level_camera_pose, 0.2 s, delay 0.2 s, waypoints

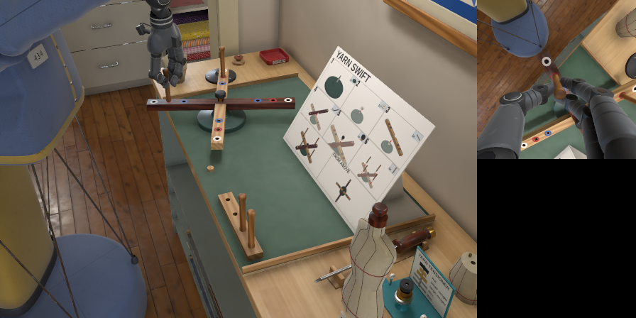R -216 705 1338, -2 99 11, 53 -8 84, 1, tips 0 -13 176, 15 15 178, -15 5 175. Camera 862, -1 60 80, 100 2 0
R446676585498599511553492584001t500500500i500500500m500500500

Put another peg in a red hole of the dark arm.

R446677584498599511553492584001t500505498i500491497
